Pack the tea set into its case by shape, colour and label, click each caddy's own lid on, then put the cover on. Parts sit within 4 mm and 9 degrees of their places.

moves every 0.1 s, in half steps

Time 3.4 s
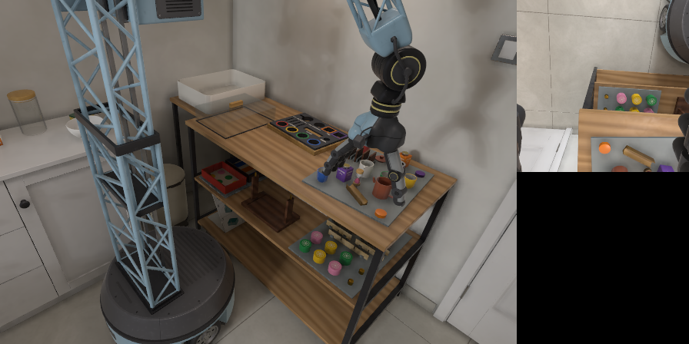C533 R572607412499600500430500572152t500408676i530590678m500590678r470590678e500448419

hold
B500500498
B500500494
B500500487
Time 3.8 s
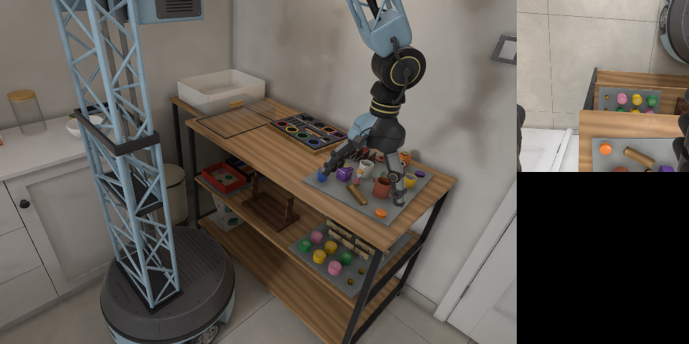C533 R571607411499600500431500572152t500408676i530590678m500590678r470590678e499448419

B500500480
R498500499 B500500473
B500500467
R498500499 B500500461
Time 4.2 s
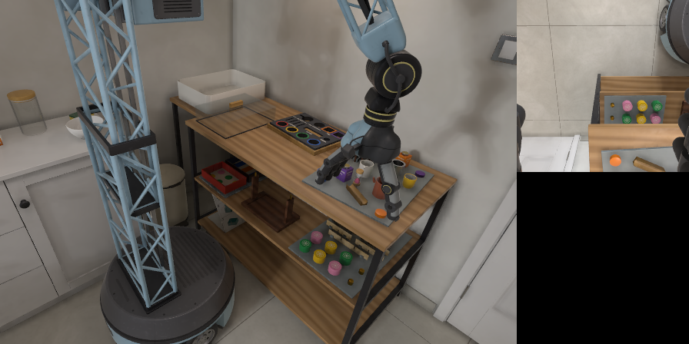C533 R564607399499600500437500578152t500408676i530590678m500590678r470590678e494448413

B500500455
R498498499 B500500449
B500500444
R498500499 B500500439
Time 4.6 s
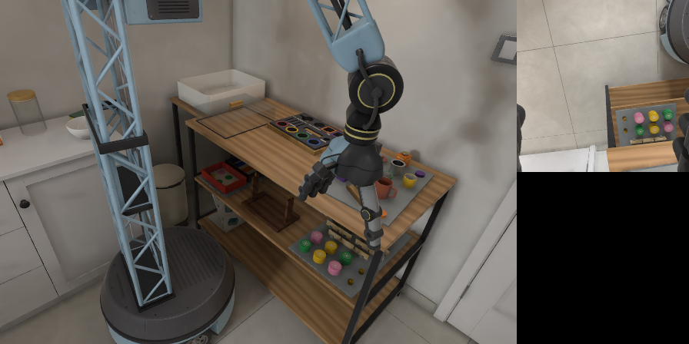C533 R548607378499600500449500586152t500408676i530590678m500590678r470590678e481448402

B500500434
B500500429
R497498500 B500500425
B500500422
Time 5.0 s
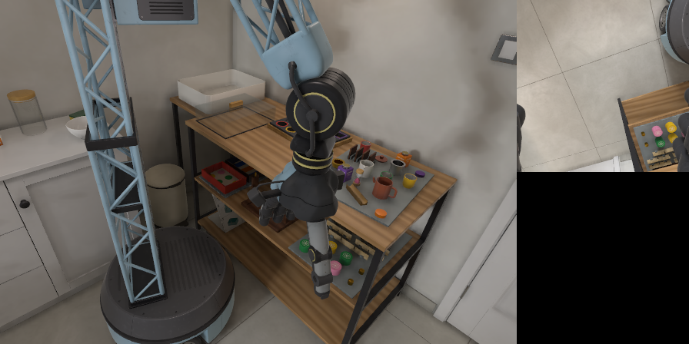C533 R521607353499600500467500594152t500408676i530590678m500590678r470590678e461448391

B500500419
R500500500 B500500417
B500500415
B500500413
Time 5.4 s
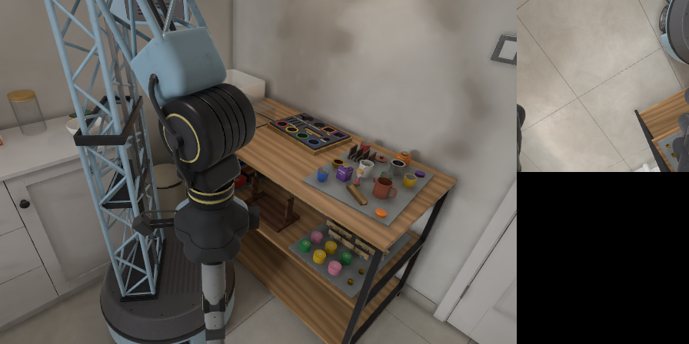C533 R484607332499600500489500599152t500408676i530590678m500590678r470590678e435448382

B500500412
B500500412
B500500413
B500500413
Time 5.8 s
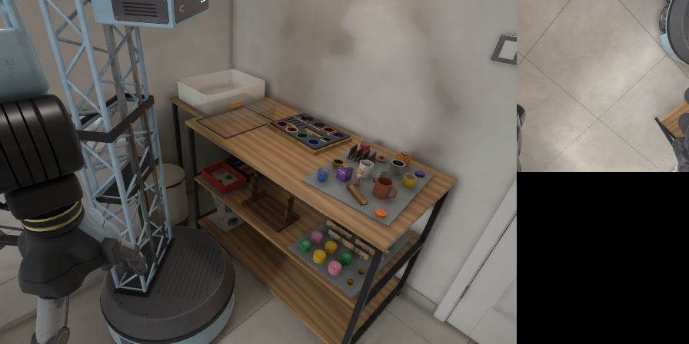C533 R442607319499600501514499599152t500408676i530590678m500590678r470590678e406448380

B500500414
B500500416
B500500419
B500500421
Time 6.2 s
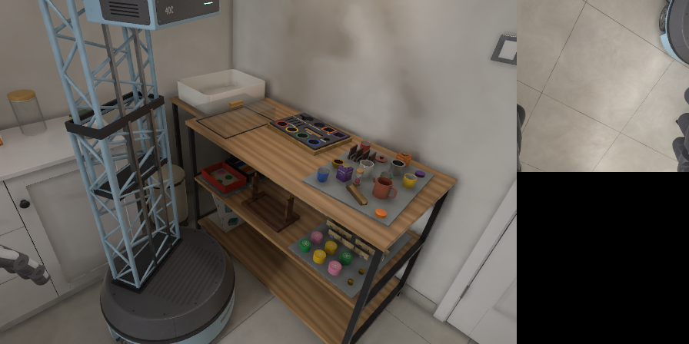C533 R400607317500600501536499593152t500408676i530590678m500590678r470590678e379448384

B500500424
B500500428
B500500433
B500500437
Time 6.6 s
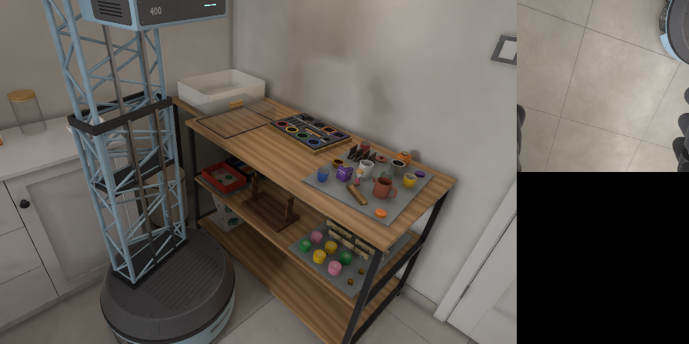C533 R365607323500600501554499584152t500408676i530590678m500590678r470590678e357448393

R503500500 B500500442
B500500447
B500500453
B500500459
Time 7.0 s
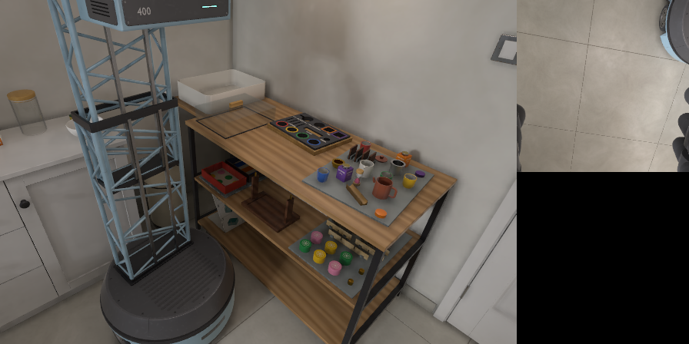C533 R340607331500600501565500576152t500408676i530590678m500590678r470590678e342449403

R503498500 B500500465
B500500472
B500500478
B500500485
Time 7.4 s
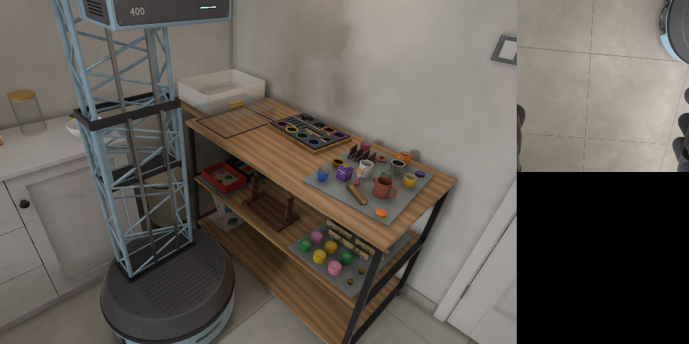C533 R328607337500600501571500571152t500408676i530590678m500590678r470590678e334448409

R503500500 B500500491
B503500497
B512500500
B526500501
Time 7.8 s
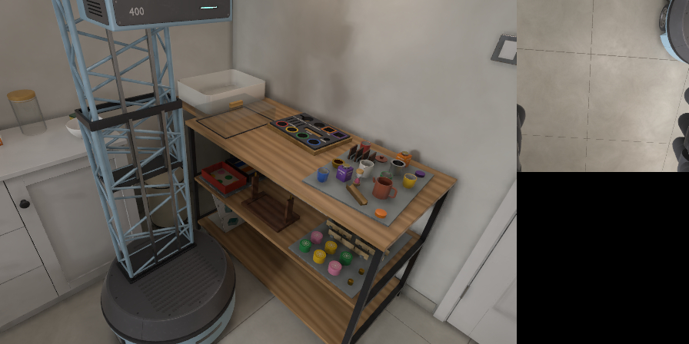C533 R328607336500600500572500570152t500408676i530590678m500590678r470590678e334448409

B540500501
B552500500
B560500500
B566500500
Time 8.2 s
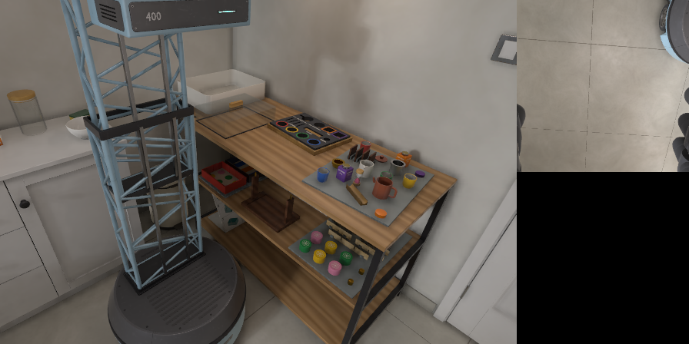C533 R343607321500600501572500570152t500408676i530590678m500590678r470590678e347448395

B568500500
B568500500
B563500500
B556500500
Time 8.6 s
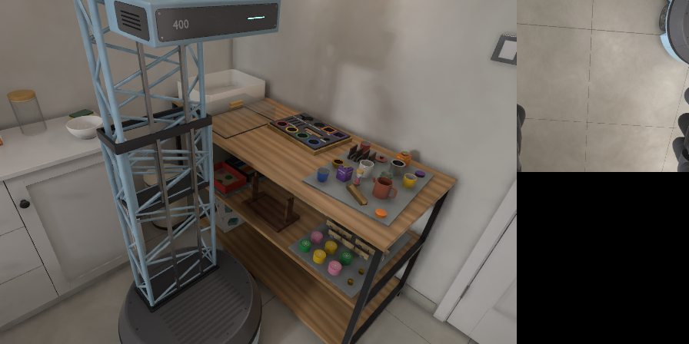C533 R362607301500600501572500570152t500408676i530590678m500590678r470590678e366448376

B545500500
B533500500
B518500500
B507500501
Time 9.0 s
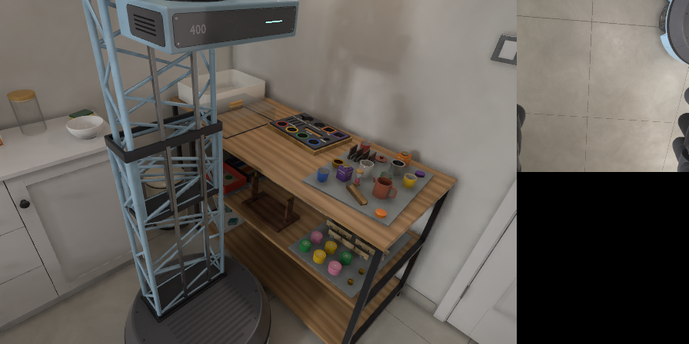C533 R370607293500600501572500570152t500408676i530590678m500590678r470590678e376448365

B500500505
B499500512
B499500520
B500500527
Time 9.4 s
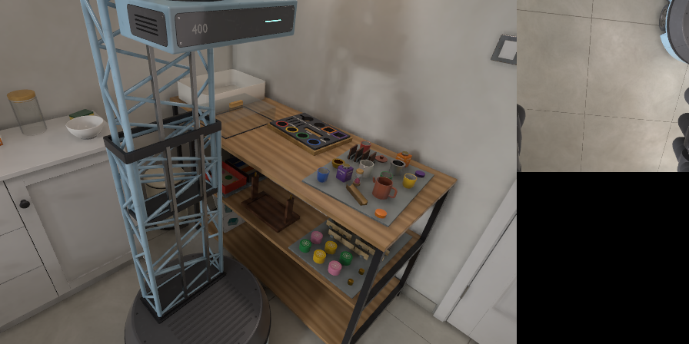C533 R375607290500600501569500572152t500408676i530590678m500590678r470590678e378448363

R504500498 B500500532
B500500538
B500500545
B500500551
